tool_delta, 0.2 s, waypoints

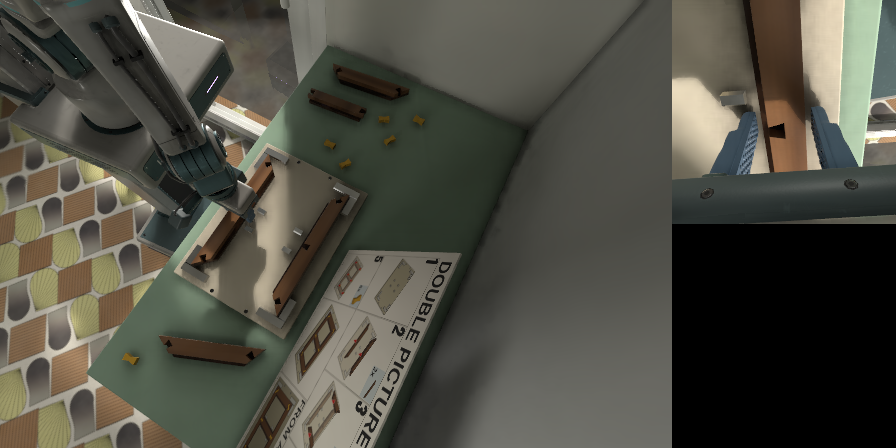R -204 654 260, 1 100 0, -87 0 48, 44. Base. Camera 1522, -1 94 33, 100 1 0

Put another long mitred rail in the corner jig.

R500500501500500500504 B500500500
